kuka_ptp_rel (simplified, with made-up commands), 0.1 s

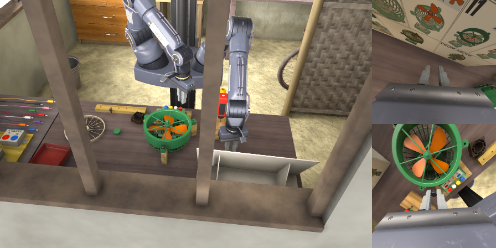R joints -34 45 6 97 -24 54 98, 400 53 195, 0 0 -100, -67 -74 0, 13. L joints 0 55 -16 72 -9 51 12, 583 279 92, 0 0 -100, 26 -97 0, 20. Torso joints 580. Base. Camera 1511 174 1085, -73 -7 -68, -10 99 1

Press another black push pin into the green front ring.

R: PTP_REL {A1 -0.98, A2 2.49, A3 -0.15, A4 -2.55, A5 -0.17, A6 0.24, A7 0.34}
R: GRIP(0.4)
